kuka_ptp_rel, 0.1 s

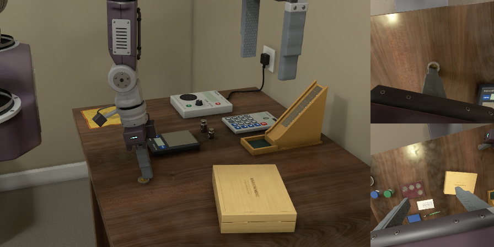R joints 11 35 62 0 83 -11, 498 -276 408, 0 0 -100, 0 100 0, 110. L joints -18 67 115 0 -12 0, 390 77 24, 17 -6 -98, 32 95 0, 0. Torso joints 737. Camera 165 -847 599, 30 86 -42, 94 -33 1

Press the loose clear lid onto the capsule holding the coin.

L: PTP_REL {A1 0.00, A2 0.46, A3 -0.32, A4 0.00, A5 -0.14, A6 0.00}
L: GRIP(0.1)
